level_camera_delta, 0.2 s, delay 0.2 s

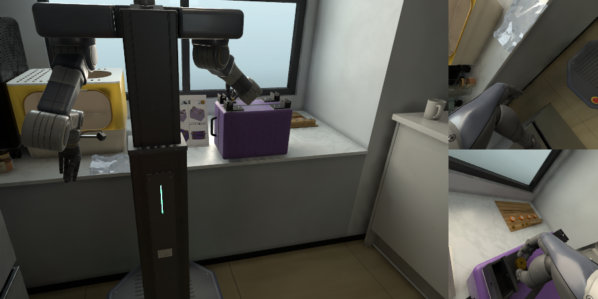R 53 431 1645, -2 100 2, 65 -1 76, 22, tips 11 28 124, 24 63 125, 6 65 125, -10 42 56, -22 41 51. L -549 579 983, -13 86 -49, 28 -44 -85, 96, tips 15 12 123, 21 -106 124, 4 -106 125, -13 -107 122, -28 -104 102. Base. Camera 1392, 1 41 91, 100 -3 0

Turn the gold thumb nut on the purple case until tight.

R500491500500500500521t503489500i500512500m500509500r500499506l501498504 L500500500 B500500500
